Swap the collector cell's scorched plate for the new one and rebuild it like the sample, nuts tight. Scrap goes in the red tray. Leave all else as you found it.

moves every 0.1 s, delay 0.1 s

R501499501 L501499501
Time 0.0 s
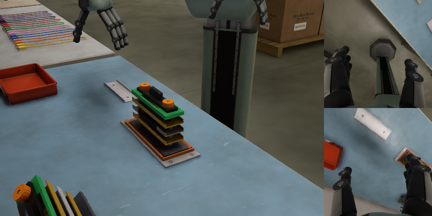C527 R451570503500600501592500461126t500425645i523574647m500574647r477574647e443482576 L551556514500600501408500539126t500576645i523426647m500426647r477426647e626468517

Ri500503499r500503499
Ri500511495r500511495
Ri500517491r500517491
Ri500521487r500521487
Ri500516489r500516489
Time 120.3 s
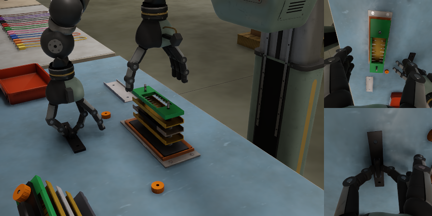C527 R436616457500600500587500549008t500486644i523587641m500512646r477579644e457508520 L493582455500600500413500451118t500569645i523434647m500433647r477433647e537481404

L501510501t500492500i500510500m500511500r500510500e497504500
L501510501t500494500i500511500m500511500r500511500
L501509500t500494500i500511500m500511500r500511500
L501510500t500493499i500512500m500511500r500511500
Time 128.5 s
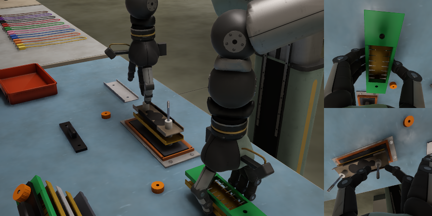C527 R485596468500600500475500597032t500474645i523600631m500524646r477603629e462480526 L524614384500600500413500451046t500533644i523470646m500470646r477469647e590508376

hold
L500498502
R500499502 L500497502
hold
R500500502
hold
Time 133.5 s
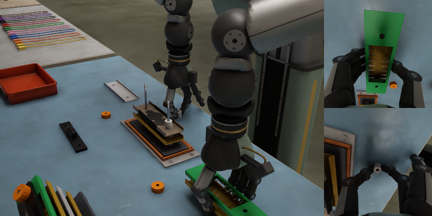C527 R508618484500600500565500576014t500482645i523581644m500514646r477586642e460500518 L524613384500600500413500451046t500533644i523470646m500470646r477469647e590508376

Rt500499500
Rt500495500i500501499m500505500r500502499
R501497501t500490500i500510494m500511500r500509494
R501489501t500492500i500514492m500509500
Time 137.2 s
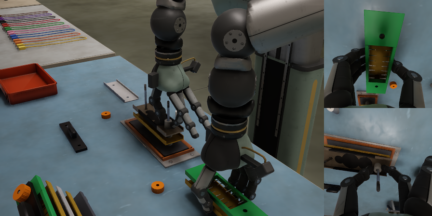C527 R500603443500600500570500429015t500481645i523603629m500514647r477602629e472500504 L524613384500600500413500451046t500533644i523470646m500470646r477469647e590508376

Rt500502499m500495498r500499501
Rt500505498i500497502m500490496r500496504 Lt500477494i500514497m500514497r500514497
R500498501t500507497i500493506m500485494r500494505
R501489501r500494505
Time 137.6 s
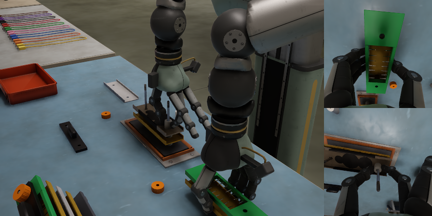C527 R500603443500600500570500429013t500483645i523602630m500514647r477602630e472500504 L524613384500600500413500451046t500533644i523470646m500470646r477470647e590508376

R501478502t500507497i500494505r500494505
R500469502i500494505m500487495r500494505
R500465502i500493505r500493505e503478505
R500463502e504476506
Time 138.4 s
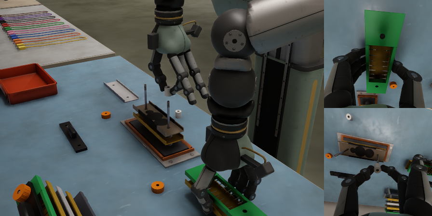C527 R501579443500600500573500431012t500483644i523586642m500512646r477588640e474483509 L524613384500600500413500451046t500534645i523470646m500470646r477470647e590508376

R530494526500459500500r500495502e504485507
R535501530500451500500e503491504
R535506530500451500500e503496500
R528519525500461500500r500496502
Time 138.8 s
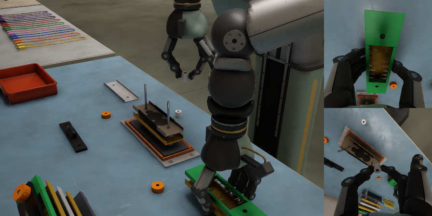C527 R512576453500600500598500481012t500483644i523586642m500512646r477582643e476475512 L524613384500600500413500451046t500534645i523470646m500470646r477470647e590508376

R520533517500473500500
R510545509500486500500
R503553504500495500500
R501554501
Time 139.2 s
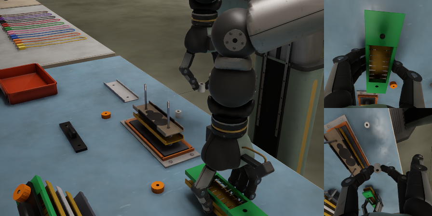C527 R521589460500600500597500524012t500483644i523586642m500512646r477578645e476481508 L524613384499600500413500451046t500534645i523470646m500470646r477470647e590508376

R501552501e502534483
R500543502e503528487
R500531502
R500519502500500500500
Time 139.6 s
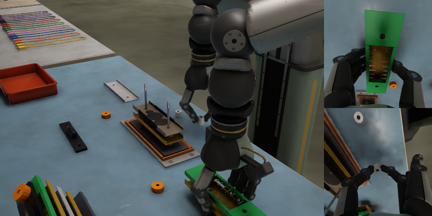C527 R521612460500600500597500525012t500483644i523586642m500512646r477578645e477495501 L524613384500600500413500451046t500534645i523470646m500470646r477470647e590508376

R500510501e498514498
R500504501e497511500
hold
hold
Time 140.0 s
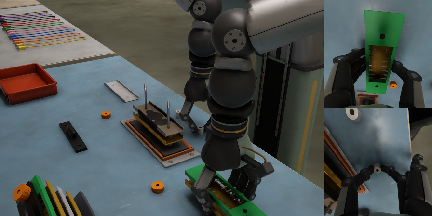C527 R521618460500600500597500525012t500483644i523586642m500512646r477578645e476501500 L524613384500600500413500451046t500534645i523470646m500470646r477470647e590508376

hold
Rt500504499i500501499m500494498
Rt500501500i500501500m500499500
Rt500499500m500501500
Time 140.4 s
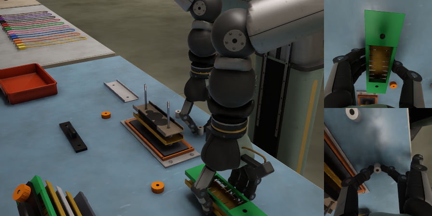C527 R521618460500600500597500525012t500483644i523586642m500512646r477578645e476501500 L524613384500600500413500451046t500534645i523470646m500470646r477470647e590508376

hold
Rt500499500m500501500
Rt500498500m500501500r500502499
Rt500494500m500506500r500503499
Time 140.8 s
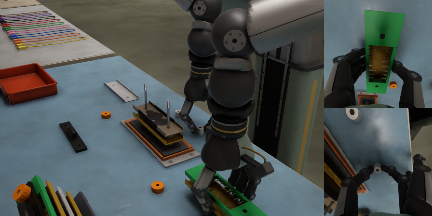C527 R521618460500600500597500525016t500481645i523586642m500514647r477578645e476501500 L524613384500600500413500451046t500534645i523470646m500470646r477470647e590508376

R501498501t500491500i500509494m500511500r500513493
R501488501500499500500t500489500i500511492m500512500r500514492
R500476502t500492500i500512491r500513491
R500461502t500496500i500508493r500512491
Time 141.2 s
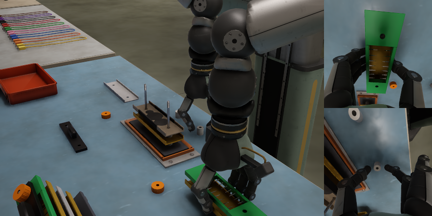C527 R521614460500600500597500526035t500472645i523594636m500525647r477590639e476500500 L524613384500600500413500451046t500534645i523470646m500470646r477470647e590508376

R500450501t500499500i500507494r500510492
R496446501500499500500i500504496e498464517
R489448500500497500500i500504496r500504497e498464520
R475459497500494500500i500504496
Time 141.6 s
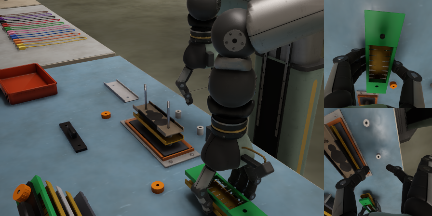C527 R520593460500600500596500527040t500470645i523599633m500528647r477601630e475487506 L524613384500600500413500451046t500534645i523470646m500470646r477470647e590508376

R461472495500490500500i500502498
R453486493500488500500
R451496493500488500500
R461500495500490501500i500502498
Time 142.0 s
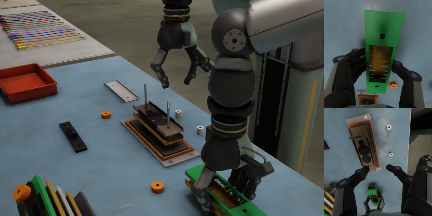C527 R502583457500600500591500541040t500470645i523597634m500528647r477603629e471478516 L524613384500600500413500451046t500534645i523470646m500470646r477470647e590508376

R473500497500493501500
R487499499
R497499501500499500500
hold
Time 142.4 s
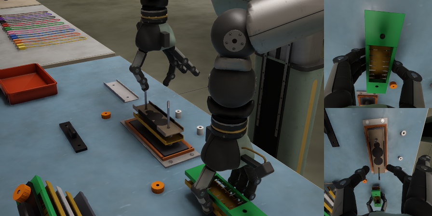C527 R492583456500600500587500549040t500470645i523596635m500528647r477602629e468478519 L524613384500600500413500451046t500534645i523470646m500470646r477470647e590508376

hold
Ri500509492m500501500
Rt500494503i500505496m500507502r500496503
Rt500479504i500496503m500522503r500487509
Rt500464502i500482511m500531502r500478514
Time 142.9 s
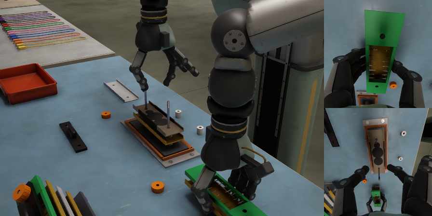C527 R492583456500600500587500549047t500467646i523599632m500532648r477600632e468478519 L524613384500600500413500451046t500534645i523470646m500470646r477470647e590508376

Rt500464499i500481512m500538498r500477513
Rt500471496i500482509
Rt500483496
Rt500491497
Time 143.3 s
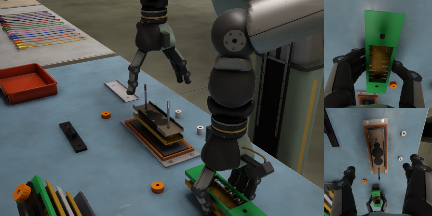C527 R492583456500600500587500549123t500430647i523578645m500571648r477576646e468478519 L524613384500600500413500451046t500534645i523470646m500470646r477470647e590508376

Rm500502499
R500500501t500500499i500497500m500499499r500497500
R500504501t500504499i500494500m500495499r500494500
R501509502t500508500i500491500m500492500r500492500e501503496
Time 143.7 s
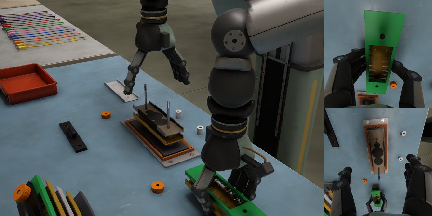C527 R492584456500600500587500549126t500426645i523573647m500572647r477573647e468478519 L524613384500600500413500451046t500534645i523470646m500470646r477470647e590508376

R501511502t500510500i500490500m500491500r500490500
R501511501t500510500i500490500m500490500r500490500
R500511501t500508500i500490500m500490500r500489500
R500511502t500507500i500490500m500489500r500489500
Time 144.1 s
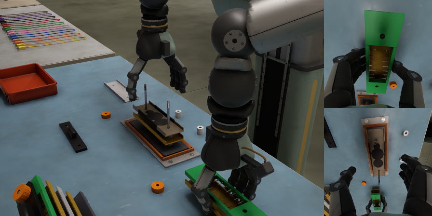C527 R492589456500600501587499549105t500437645i523560647m500560647r477560647e468480517 L524613384500600500413500451046t500534645i523470646m500470646r477470647e590508376

R501511502t500506500i500489500m500489500r500489500
R501511501t500506500i500488500m500489500r500489500
R500512501t500507499i500488500m500489500r500489500
R500512502t500508499i500495500m500495500r500495500
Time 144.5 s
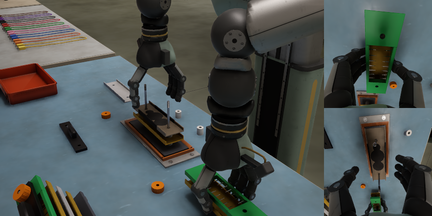C527 R492594456500600500587500549085t500444646i523547647m500547647r477547647e468483516 L524613384500600500413500451046t500534645i523470646m500470646r477470647e590508376

R501511502t500509500i500496500m500495500r500496500
R501511501t500509500
R501511501t500500501i500497500r500498500
R500509502t500503500i500496500m500496500r500495500
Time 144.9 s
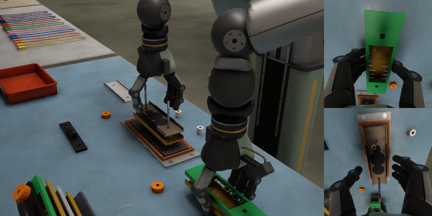C527 R492599456500600500587499549071t500453645i523542647m500541647r477542647e467487514 L524613384500600500413500451046t500534645i523470646m500470646r477470647e590508376

R500505502t500501500i500499500m500499500r500499500
R500501502499500501500t500504499m500501500
Rt500504500i500501500
Rt500502500i500499500m500499500r500499500
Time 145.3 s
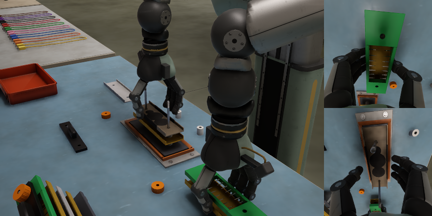C527 R492601456500600500587500549068t500455645i523540647m500540647r477540647e467489514 L524613384500600500413500451046t500534645i523470646m500470646r477470647e590508376

R501500501t500501500
R501504501t500504500i500495500m500495500r500495500
R501508501t500505500i500495500m500495500r500495500
R501507501i500495500m500495500r500495500
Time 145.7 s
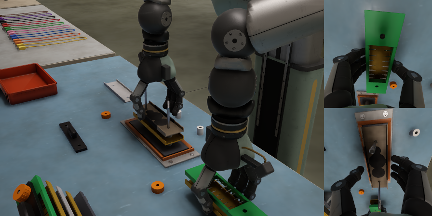C527 R493603456500600500587500549063t500457645i523538647m500538647r477538647e467489513 L524613384500600500413500451046t500534645i523470646m500470646r477470647e590508376

R501504501t500505500i500495500m500495500r500495500
R500502502t500505500i500495500m500495500r500495500
R500500502t500505500i500495500m500495500r500495500
Rt500505500i500495500m500495500r500495500
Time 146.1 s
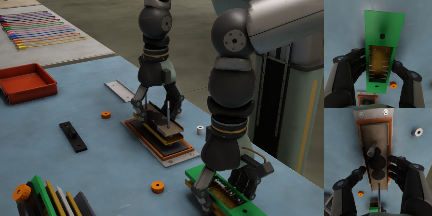C527 R493605456499600500587501549052t500462645i523532647m500532647r477532647e467491513 L524613384500600500413500451046t500534645i523470646m500470646r477470647e590508376

Rt500505500i500495500m500495500r500495500
Rt500501500i500499500m500499500r500499500
Rt500507498i500497499m500497499r500497499
Rt500513497i500494498m500494498r500495498
Rt500516496i500492498m500493498r500493498
hold
R501497501m500492499r500492499
